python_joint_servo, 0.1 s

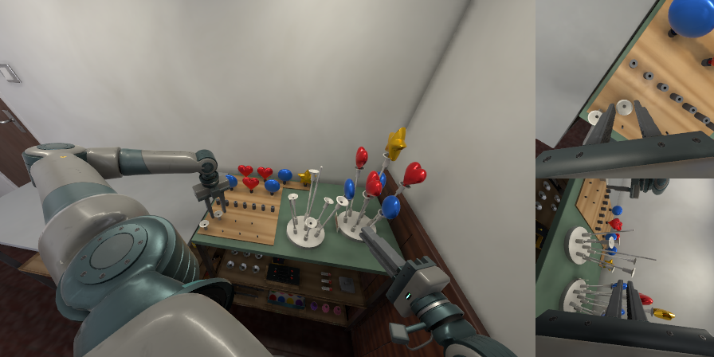R joints 10 2 -24 138 -140 66 -106, 500 86 240, 52 84 -12, 6 10 99, 9. L joints 95 104 -113 121 79 -75 -80, 317 591 55, 0 0 -100, 99 -15 0, 44. Torso joints 703. Base. Head 46 38. Camera 112 65 651, 54 57 -62, 72 -69 0
right.servo_j([0.180, 0.040, -0.413, 2.401, -2.450, 1.152, -1.845])
right.gripper.move(0.009)
left.servo_j([1.656, 1.808, -1.976, 2.109, 1.382, -1.309, -1.389])
left.gripper.move(0.044)
torso.move(0.703)
base.move(0.000, 0.000, 0.000)
head.move(0.806, 0.663)

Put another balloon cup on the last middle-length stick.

right.gripper.move(0.010)
left.servo_j([1.645, 1.804, -1.992, 2.105, 1.371, -1.282, -1.384])
head.move(0.803, 0.663)
